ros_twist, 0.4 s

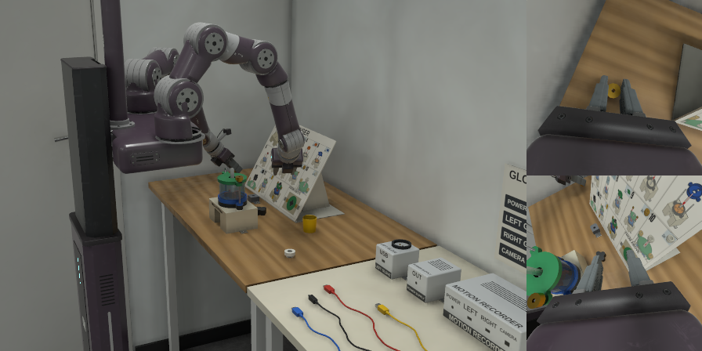R 467 11 184, 26 72 -64, 94 -34 0, 44. L 520 546 35, 68 12 -72, 17 -99 0, 24. Base. Camera -436 -1794 803, 40 87 -30, 91 -42 0

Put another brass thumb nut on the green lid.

right_twist: {linear: {x: 0.000, y: 0.000, z: 0.000}, angular: {x: 0.00, y: 0.00, z: 0.00}}
right_gripper: {position: 0.044}
left_twist: {linear: {x: -0.067, y: -0.141, z: 0.091}, angular: {x: 0.00, y: 0.00, z: -0.41}}
left_gripper: {position: 0.000}
cmd_vel: {linear: {x: 0.000, y: 0.000}, angular: {z: 0.000}}
